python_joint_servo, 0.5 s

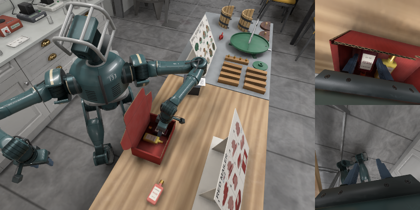R joints 101 64 -89 105 -75 107 52, 397 -315 902, -18 2 -98, -16 -99 1, 50. L joints 114 70 -121 128 -79 76 104, 326 253 803, -11 -13 -99, 77 -64 0, 54. Torso joints 249. Base. Camera 889 43 1706, -62 21 -75, 31 95 0
right.servo_j([1.763, 1.120, -1.547, 1.833, -1.302, 1.859, 0.914])
right.gripper.move(0.050)
left.servo_j([1.994, 1.216, -2.108, 2.233, -1.371, 1.326, 1.814])
left.gripper.move(0.054)
torso.move(0.249)
base.move(0.000, 0.000, 0.000)

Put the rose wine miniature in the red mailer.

right.servo_j([1.733, 0.722, -1.599, 1.603, -1.409, 1.828, 0.266])
right.gripper.move(0.061)
left.servo_j([2.172, 1.332, -1.970, 2.253, -1.184, 1.591, 1.788])
